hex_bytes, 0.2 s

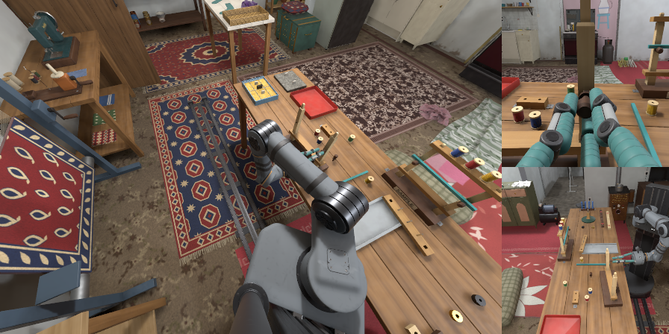R 324 677 488, 88 6 47, 38 -67 -64, 18. Base. Camera 854, 0 86 52, 100 0 0

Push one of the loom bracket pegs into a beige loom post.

7F48038138047F32B9ED7800800800
